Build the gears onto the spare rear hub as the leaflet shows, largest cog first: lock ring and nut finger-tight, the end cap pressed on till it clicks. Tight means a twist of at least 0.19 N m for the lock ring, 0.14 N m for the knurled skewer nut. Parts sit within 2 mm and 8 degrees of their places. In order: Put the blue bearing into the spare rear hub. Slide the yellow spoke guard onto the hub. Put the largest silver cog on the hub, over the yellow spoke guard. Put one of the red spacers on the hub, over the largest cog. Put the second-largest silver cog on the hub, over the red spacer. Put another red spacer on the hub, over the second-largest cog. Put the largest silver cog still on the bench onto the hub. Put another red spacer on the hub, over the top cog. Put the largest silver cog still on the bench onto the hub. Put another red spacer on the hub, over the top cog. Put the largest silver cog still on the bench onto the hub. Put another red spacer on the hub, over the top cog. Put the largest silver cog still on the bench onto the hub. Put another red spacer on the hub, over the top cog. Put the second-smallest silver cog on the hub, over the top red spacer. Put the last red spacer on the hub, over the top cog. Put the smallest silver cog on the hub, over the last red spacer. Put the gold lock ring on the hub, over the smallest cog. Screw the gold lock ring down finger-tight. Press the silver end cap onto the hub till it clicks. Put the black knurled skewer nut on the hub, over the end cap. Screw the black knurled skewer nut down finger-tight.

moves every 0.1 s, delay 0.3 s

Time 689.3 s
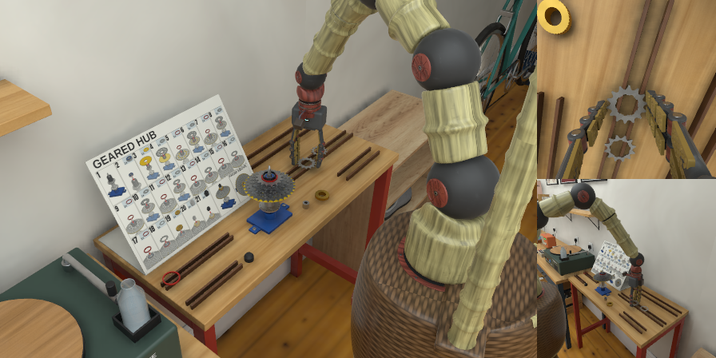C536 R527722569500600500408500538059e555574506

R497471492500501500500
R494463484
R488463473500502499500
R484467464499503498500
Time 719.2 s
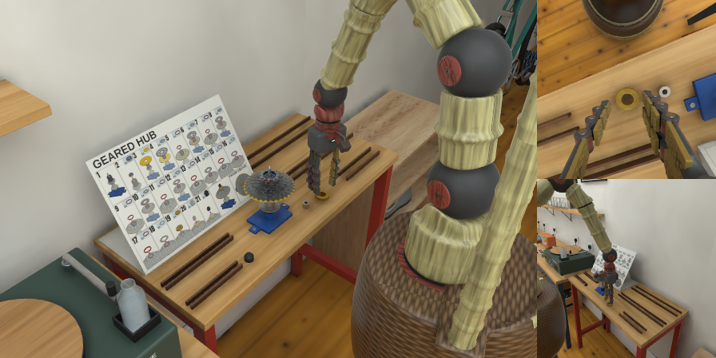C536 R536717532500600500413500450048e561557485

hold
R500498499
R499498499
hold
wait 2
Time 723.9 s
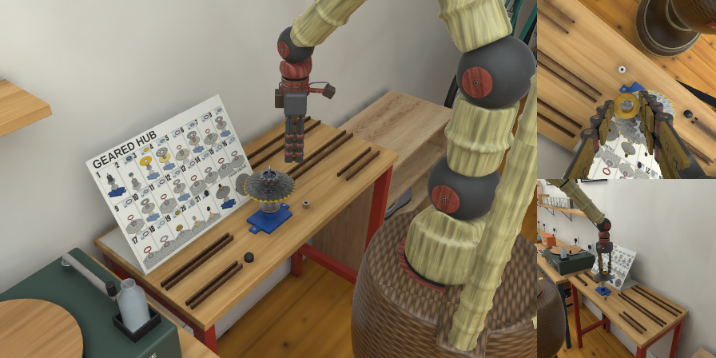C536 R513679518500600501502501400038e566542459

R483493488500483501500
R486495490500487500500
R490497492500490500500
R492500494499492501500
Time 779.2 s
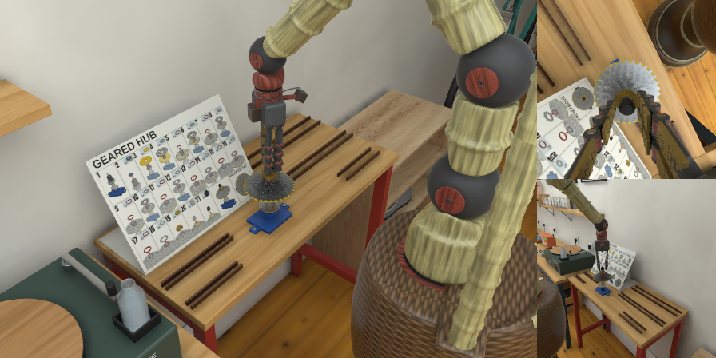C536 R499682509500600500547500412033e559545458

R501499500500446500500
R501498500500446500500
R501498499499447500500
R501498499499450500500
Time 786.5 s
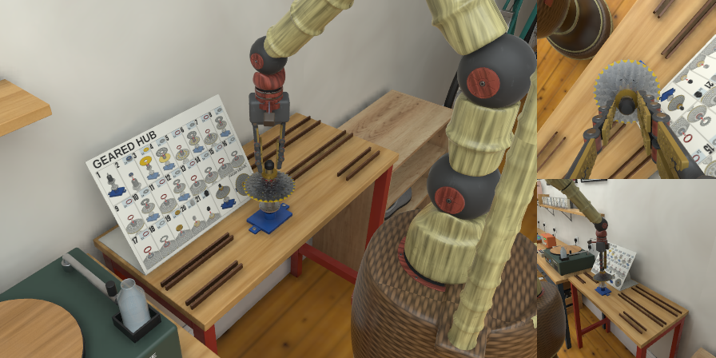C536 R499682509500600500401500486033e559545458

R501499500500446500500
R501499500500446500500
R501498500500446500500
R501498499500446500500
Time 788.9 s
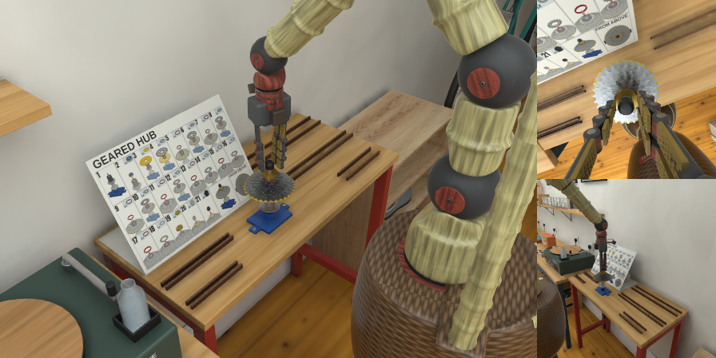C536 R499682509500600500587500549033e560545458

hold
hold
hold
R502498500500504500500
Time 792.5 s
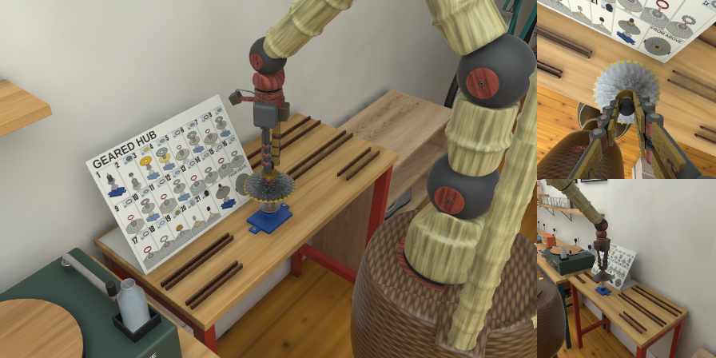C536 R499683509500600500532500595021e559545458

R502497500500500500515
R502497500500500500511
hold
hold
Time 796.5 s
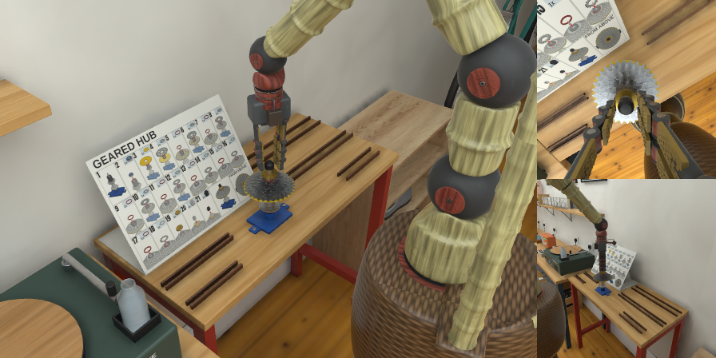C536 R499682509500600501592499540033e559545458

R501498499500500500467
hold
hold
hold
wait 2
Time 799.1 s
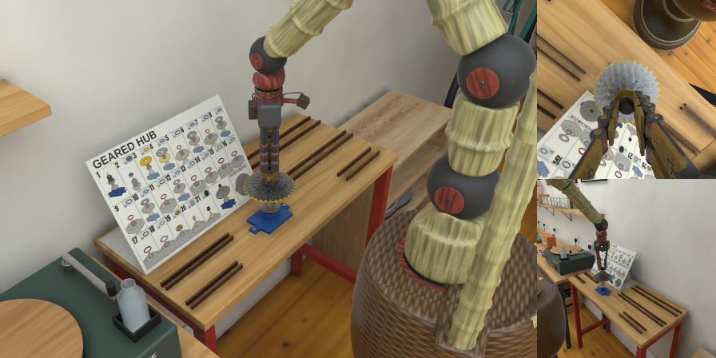C536 R499682509500600500494500400021e560545458

R501498500500554500500
R501498500500554500500
R501498500500554499500
R501498500500554500500
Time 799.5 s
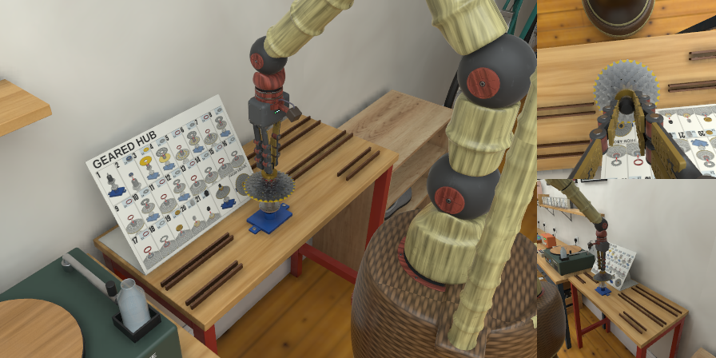C536 R499682509500600500424500435021e559545458

R501498500501554500500
R501498500500553499500
R501498500500553500500
R501498500500554500500
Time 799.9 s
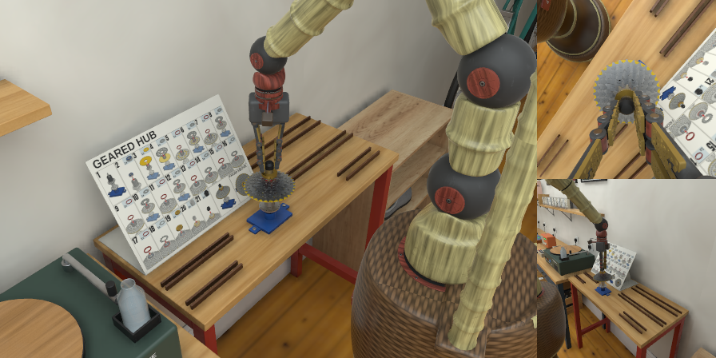C536 R499682509500600500401500510021e560545458

R501498500500554500500
R501498500500554500500
R501498500500554500500
R501498500500554500500
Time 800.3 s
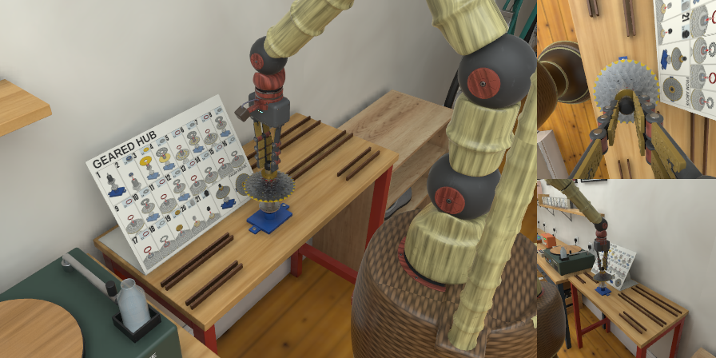C536 R499682509500600500438500579021e559545458

R501498500500550500500
R501498500500532500500
hold
hold
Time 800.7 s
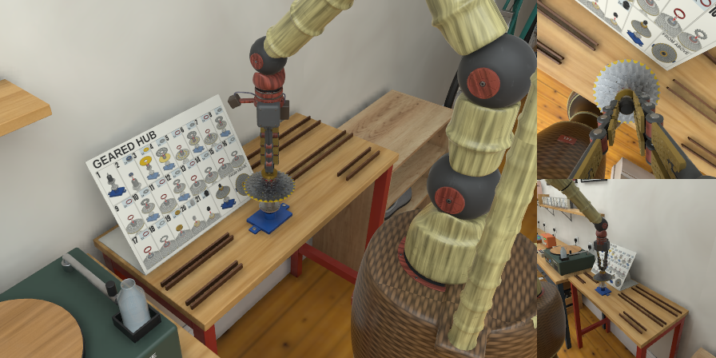C536 R499682509500600500514500599021e559545458

hold
R501498500500500500515
R501498500500500500511
hold
hold
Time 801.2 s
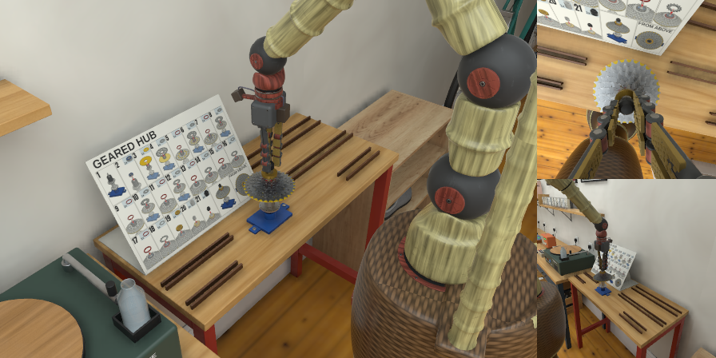C536 R499682509500600500541500591021e559545458

hold
hold
hold
hold
R501498500500488500500
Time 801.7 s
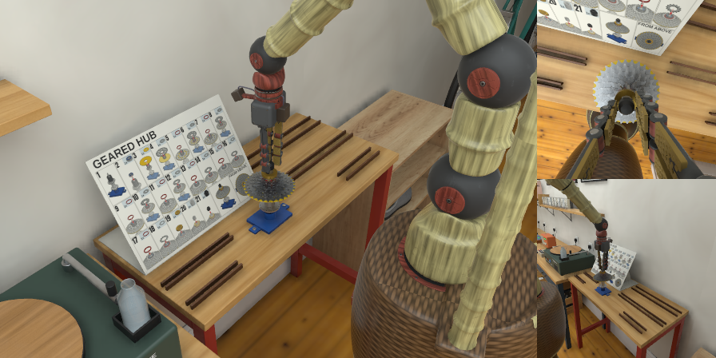C536 R499682509500600500541500591032e559545458

R501498500500467500500
R501499500500451500500
R501499499500446500500
R501499499500446500500
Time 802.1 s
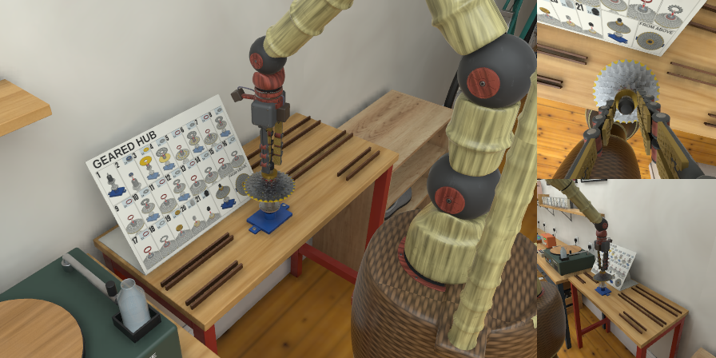C536 R499682509500600500535500594032e559545458

R501498499500447500500
R501498500500446500500
R501498500500446500500
R501499500499446500500
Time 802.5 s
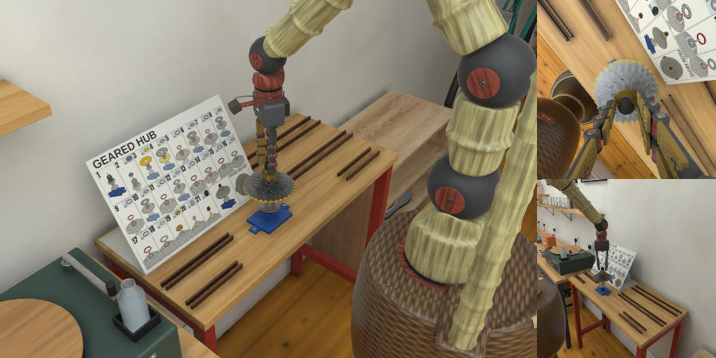C536 R499682509500600500460500592032e559545458

R501499500499446500500
R501499500500446500500
R501498499500447500500
R501498499500447500500
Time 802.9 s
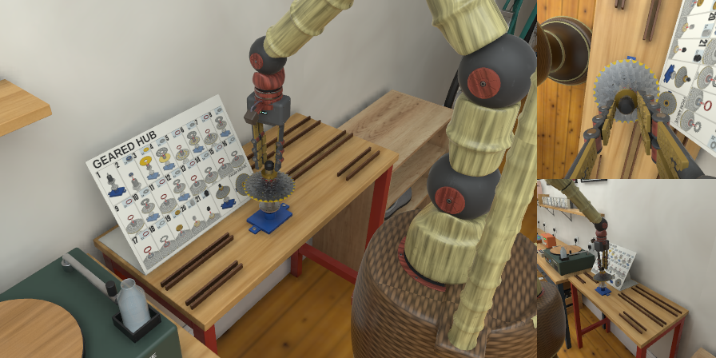C536 R499682509500600500406500535032e559545458

R501498500500446500500
R501499500500446500500
R501499500500446500500
R501499499500446500500
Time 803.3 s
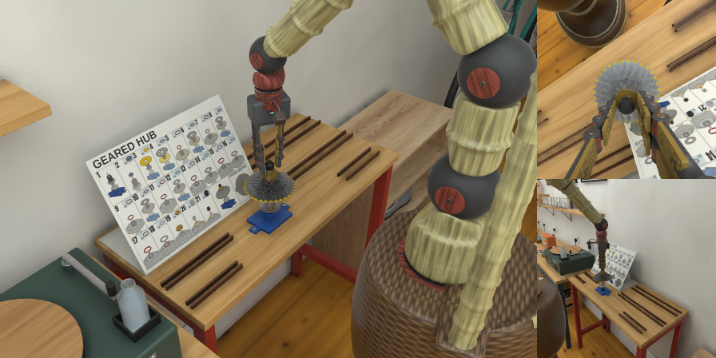C536 R499682509500600500410500457032e559545458

R501498499500446500500
R501498500500446500500
R501498500500446500500
R501499500500447500500
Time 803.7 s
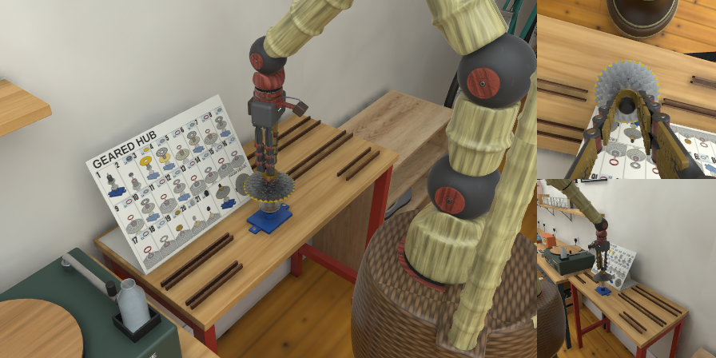C536 R499682509500600500469500405032e559545458

R501499499500447500500
R501499499500446500500
R501498499500446500500
R501498500500446500500
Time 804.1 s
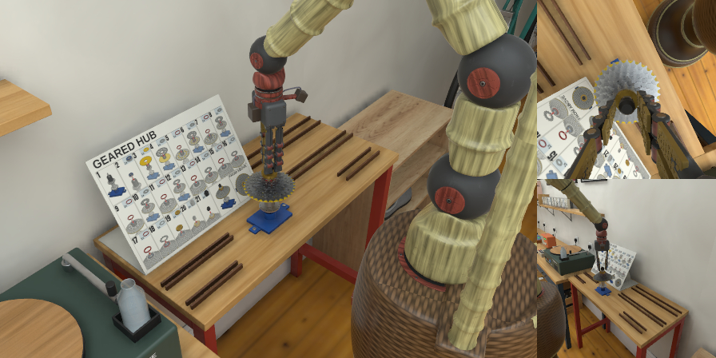C536 R499682509500600500547500412032e560545458

R501498500500446500500
R501499500500446500500
R501499499500446500500
R501499499500458500500
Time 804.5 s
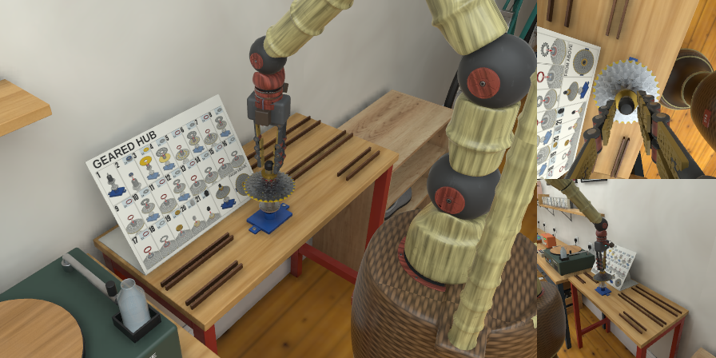C536 R499682509500600500596500474032e560545458

R501498500500480500500e496498503
hold
hold
hold
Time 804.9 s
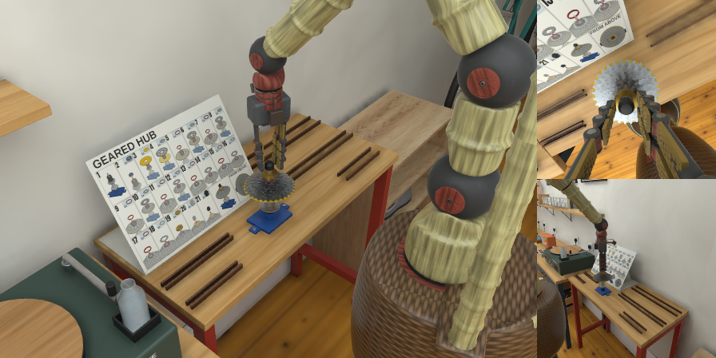C536 R499682509500600500589499546032e559545458

R501498499500500500468
hold
hold
hold
hold
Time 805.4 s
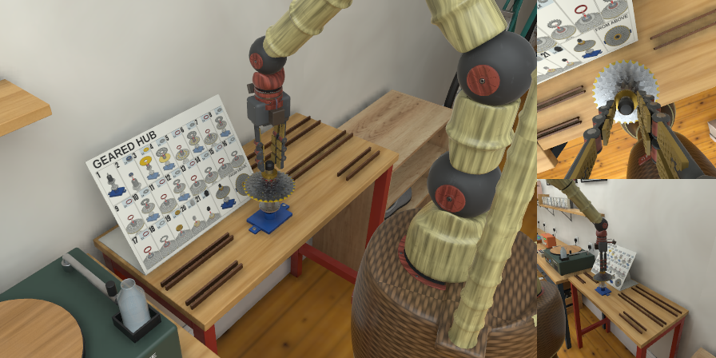C536 R499682509501600500587499550032e559544458

hold
hold
hold
hold
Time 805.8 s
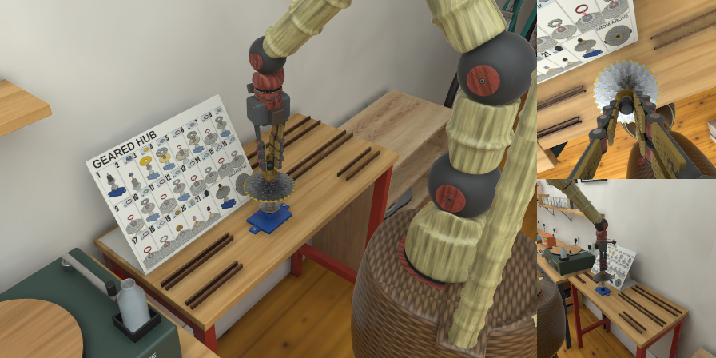C536 R499682509501600500587499550022e559544458

hold
R502499500500504500500
R502499500500521500500
R502499500500540500500
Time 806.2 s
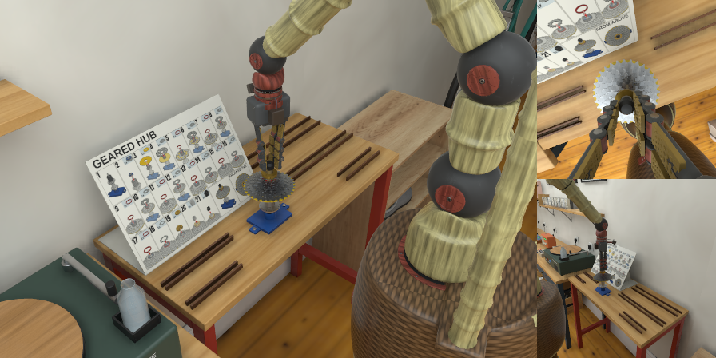C536 R499682509501600500587499550021e559544458

R502499500500550500500
R502499500500552500500
R501499500500552500500
R501499500500553500500
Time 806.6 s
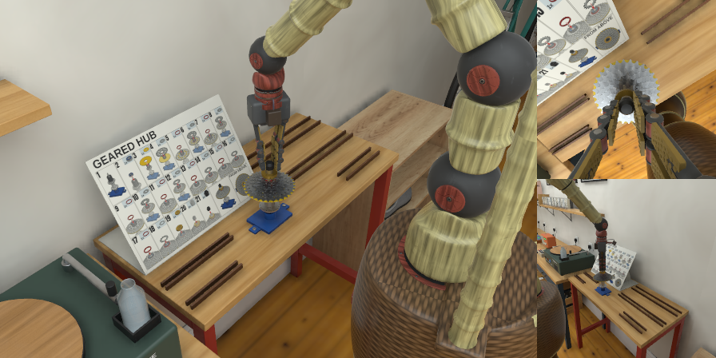C536 R499682509500600500598500521021e559544458

R501499500501552500500
R501499500501552500500
R501499500500552500500
R501499500500551500500
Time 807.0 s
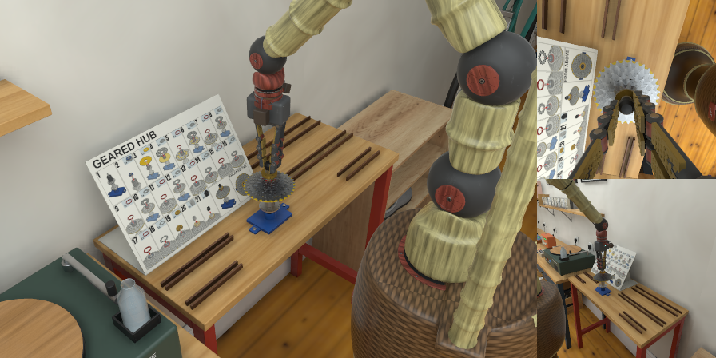C536 R499682509500600500584500447021e559544458

R501498500501551500500
R501498500501552500500
R501498500500552500500
R501498500500551500500
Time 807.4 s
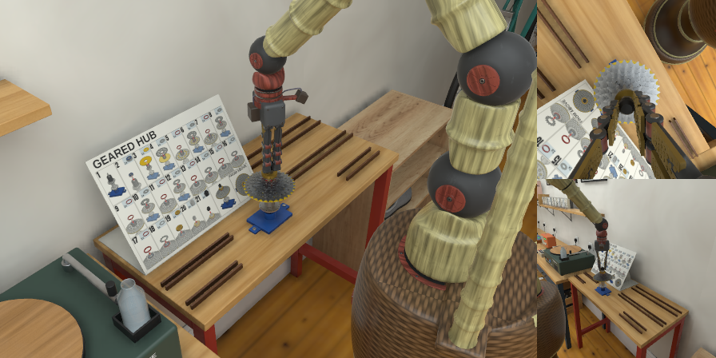C536 R499682509500600500523500403021e559544458

R501498500501551500500
R501498500501552500500
R501498500501552500500
R501498500501551500500
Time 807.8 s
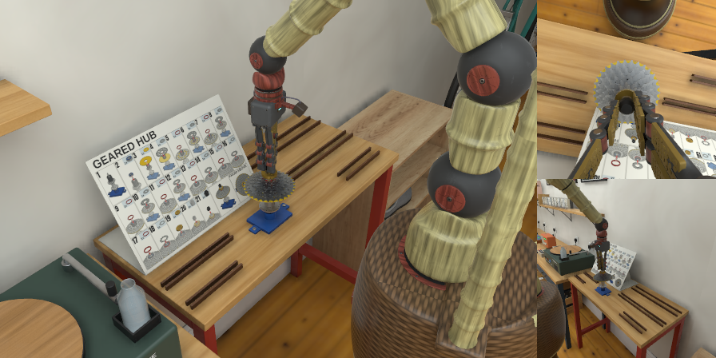C536 R499682509500600500449500414021e559544458

R501498500501551500500
R501498500500552500500
R501498500500552500500
R501498500501551500500
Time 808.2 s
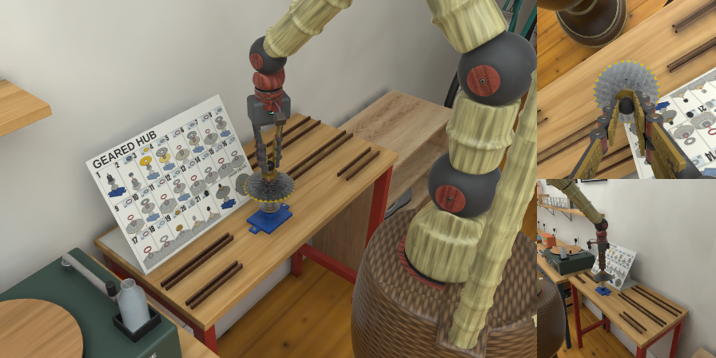C536 R499682509500600500403500474021e559544458

R501498500501551500500
R501498500500552500500
R501498500500552500500
R501498500500550499500
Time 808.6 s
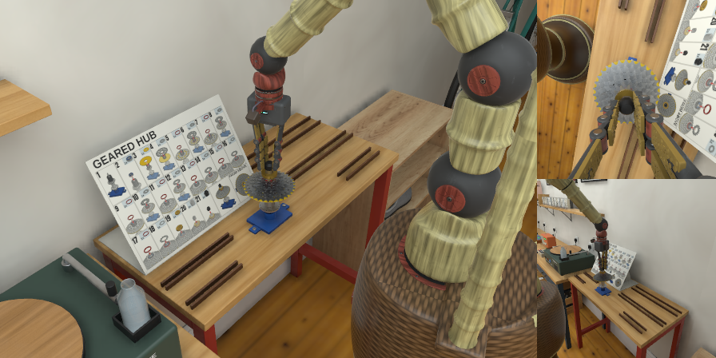C536 R499682509500600500413500549021e559544458

R501498500500541499500
R501498500500533500500
R501498500500530500500
R502498500500529500500
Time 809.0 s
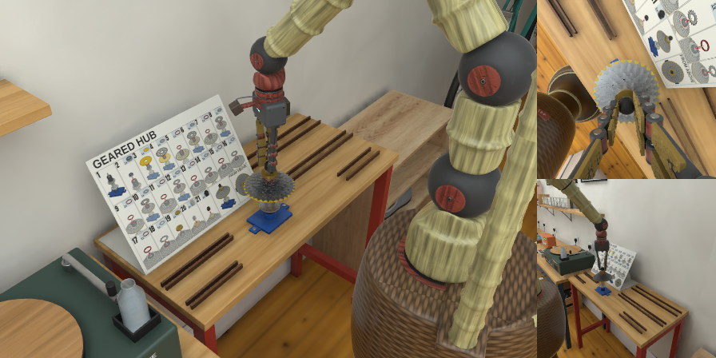C536 R499682509500600500471500596021e559544458

R502498500500530500500
R501498500500527500500
R501498501501517500500
R502498501501507500500
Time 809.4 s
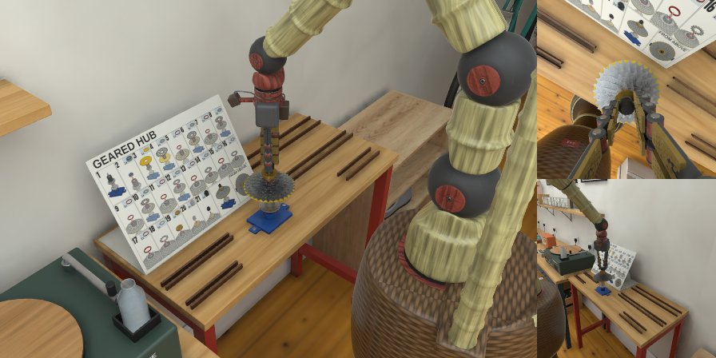C536 R499682509500600500516500599022e559544458

hold
hold
R502498500501501500515
R502498500501501500511
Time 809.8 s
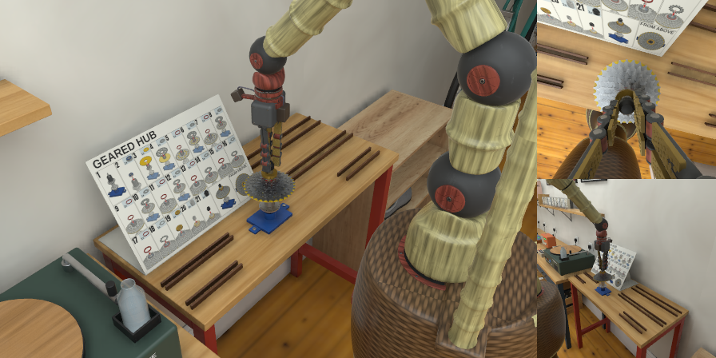C536 R499682509500600500540500592022e559544458

hold
hold
hold
R501499500
hold
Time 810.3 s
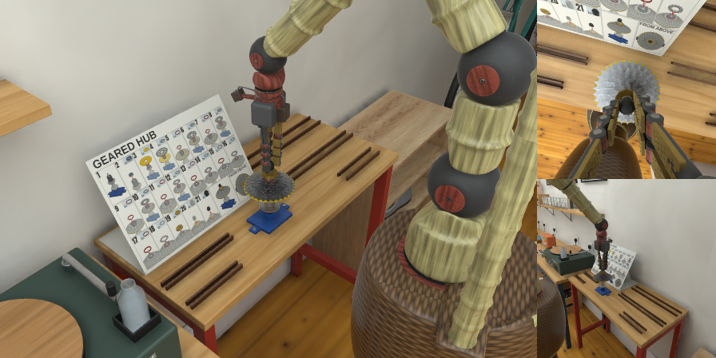C536 R499682509500600500540500591023e559544458

hold
hold
hold
hold
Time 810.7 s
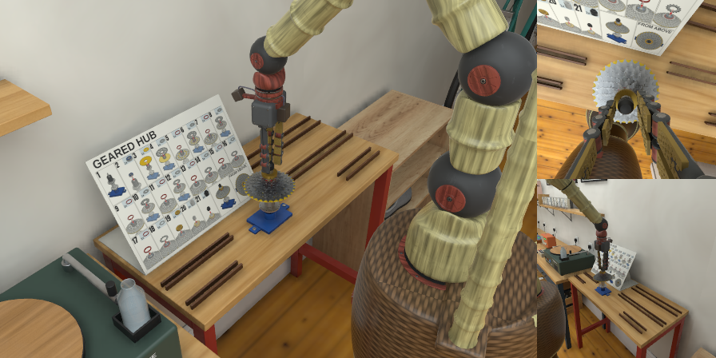C536 R499682509500600500541500591033e559544458

R501491499e504504496
R501483499
R502472499
R504462498500500500540
R511460491500500500540
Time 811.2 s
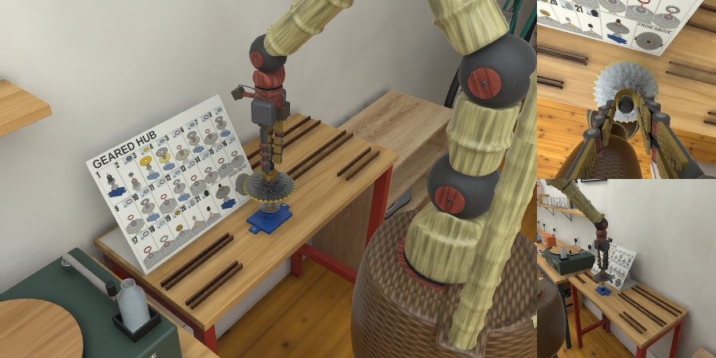C536 R499680509500600500541500591033e560545457

R517462486500500500540
R519467484500500500540
R517473487499500499540
R512481491499500499540
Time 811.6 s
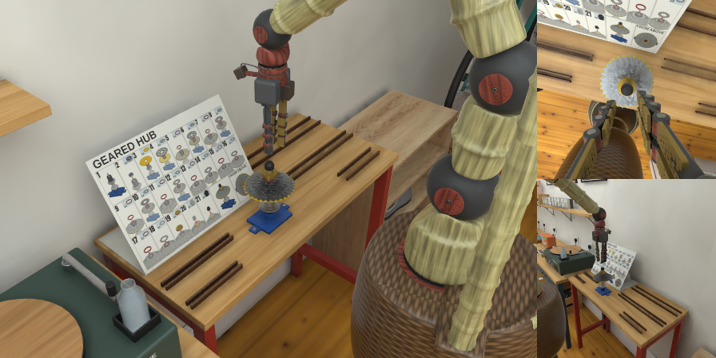C536 R502665507500600501541499591033e568541451

R508488495499500499540
R504494497499500499536
R502498499500500500500
hold
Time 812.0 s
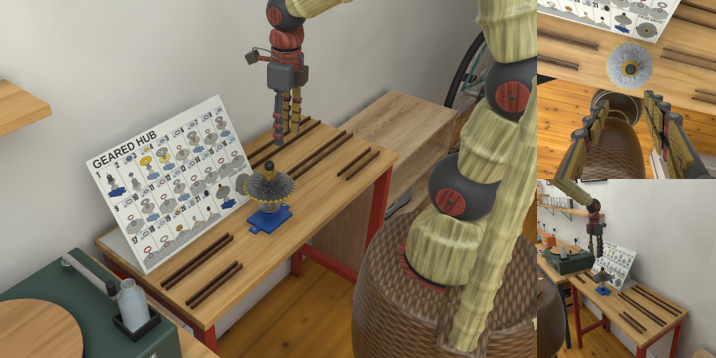C536 R508655502500600501541499591058e578538442

hold
R501498500
hold
hold
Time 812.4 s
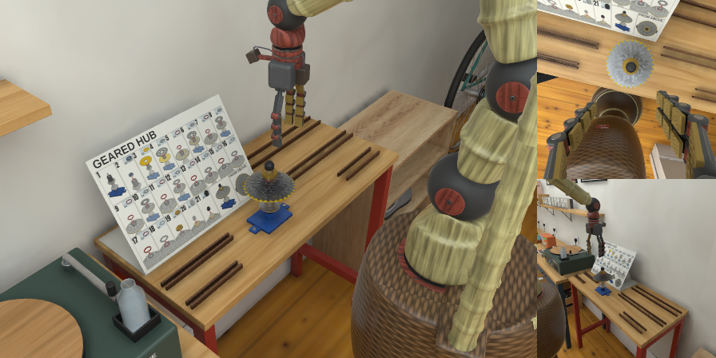C536 R509655501500600501541499591090e579538441

hold
hold
hold
hold
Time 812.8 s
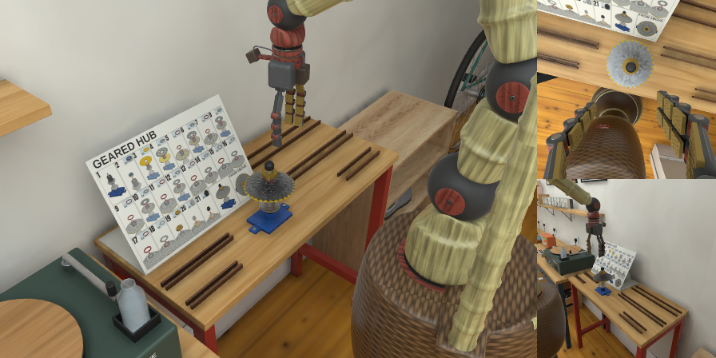C536 R509655501500600501541499591090e579538441

hold
hold
hold
hold
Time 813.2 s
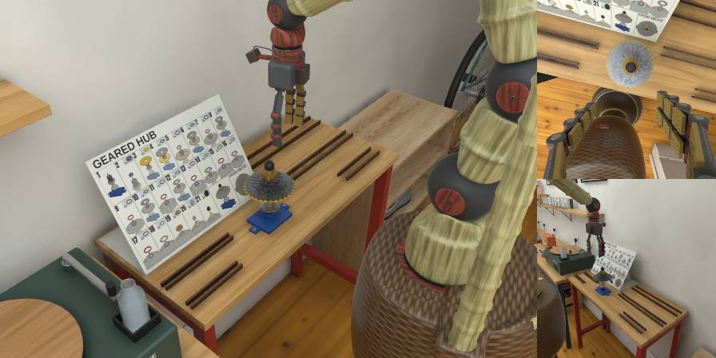C536 R509655501500600501541499591090e579538441

done
